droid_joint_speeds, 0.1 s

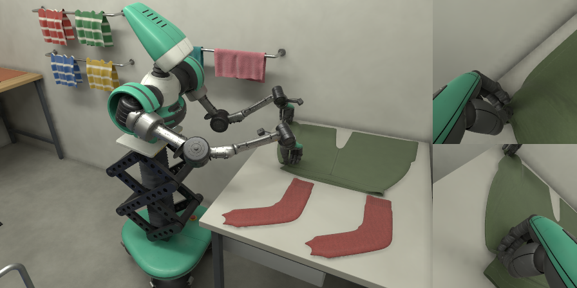R joints 75 7 -54 56 78 -73 -49, 605 54 212, 0 1 -100, 9 100 1, 0, tips 15 47 121, 21 58 126, 3 55 124, -13 53 122, -28 54 109. L joints 36 11 8 99 -30 -107 55, 530 429 210, 1 2 -100, -18 -98 -2, 0, tips 18 -46 121, 22 -59 125, 5 -54 125, -13 -52 122, -28 -54 110. Torso joints 181. Base. Camera 807 -1111 976, -35 79 -50, 92 39 -4

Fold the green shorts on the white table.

[0.05, 0.01, 0.02, 0.08, 0.00, -0.06, 0.09, 1.00, 0.000, 0.000, 0.000, 0.000, 0.000, 0.000, 0.000, 0.000, 0.000, 0.000, 0.000, 0.000, 0.000, 0.000, 0.000, 0.02, 0.05, -0.09, 0.16, -0.12, -0.10, -0.05, 1.00, 0.000, 0.000, 0.000, 0.000, 0.000, 0.000, 0.000, 0.000, 0.000, 0.000, 0.000, 0.000, 0.000, 0.000, 0.000, 0.001, 0.000, 0.000, 0.00]
